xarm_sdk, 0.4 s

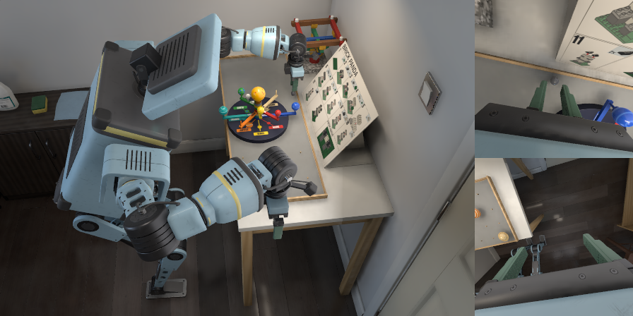R 445 -400 321, 0 0 -100, 0 -100 0, 110. L 670 387 60, 0 0 -100, -1 -100 0, 28. Base. Camera 309 -994 1299, 5 63 -77, 99 -11 -3
right.set_servo_cartesian([444.5, -400.3, 320.7, 180.0, 0.0, 0.0])
right.set_gripper_position(850)
left.set_servo_cartesian([669.6, 386.9, 59.6, 179.9, -0.1, -0.4])
left.set_gripper_position(216)
base.move(0.0, 0.0, 0.0)

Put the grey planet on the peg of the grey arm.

left.set_servo_cartesian([669.1, 385.0, 33.8, 179.9, -0.1, 0.1])
left.set_gripper_position(205)
base.move(0.1, 0.0, 0.0)
